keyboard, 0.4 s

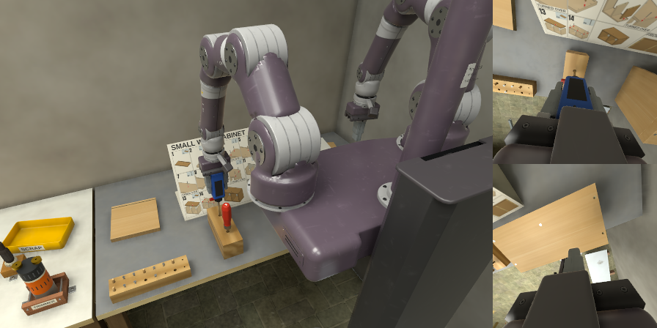R 375 536 930, 0 100 0, 98 0 17, 0. L -109 657 810, 1 100 1, 93 -1 37, 46. Base. Camera 1659, -1 57 82, 100 2 0

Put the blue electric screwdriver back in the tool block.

L> f34 x10
